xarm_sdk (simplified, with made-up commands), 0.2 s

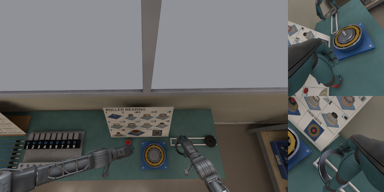R 208 -243 112, 0 1 -100, 96 27 0, 92, tips 15 -8 124, 21 100 126, 4 99 126, -12 96 121. L 176 111 111, 1 1 -100, -30 95 0, 30, tips 15 -24 124, 21 -70 126, 4 -69 125, -13 -70 122. Base. Head 0 69. Camera 216 0 1000, 36 0 -93, 0 -100 0
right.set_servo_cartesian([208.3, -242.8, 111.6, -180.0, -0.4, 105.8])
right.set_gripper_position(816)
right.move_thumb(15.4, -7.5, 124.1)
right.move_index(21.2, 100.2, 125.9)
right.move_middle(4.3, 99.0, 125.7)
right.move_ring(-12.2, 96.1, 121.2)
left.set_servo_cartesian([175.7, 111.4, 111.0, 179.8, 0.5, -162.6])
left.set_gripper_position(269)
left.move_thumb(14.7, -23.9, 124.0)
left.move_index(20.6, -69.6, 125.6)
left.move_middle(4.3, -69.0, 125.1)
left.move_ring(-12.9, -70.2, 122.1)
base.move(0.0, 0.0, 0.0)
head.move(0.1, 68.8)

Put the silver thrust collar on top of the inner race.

right.set_servo_cartesian([189.2, -177.9, 112.6, -180.0, -0.4, 108.3])
right.set_gripper_position(686)
right.move_thumb(15.3, 11.6, 126.6)
right.move_index(20.8, 92.0, 127.7)
right.move_middle(4.5, 89.9, 126.0)
right.move_ring(-12.6, 95.8, 121.3)
left.set_servo_cartesian([175.5, 111.3, 111.0, 179.9, 0.6, -162.6])
left.set_gripper_position(266)
left.move_thumb(14.6, -24.0, 123.9)
left.move_index(20.6, -69.9, 125.7)
left.move_middle(4.3, -69.1, 125.1)
left.move_ring(-12.9, -69.7, 122.0)
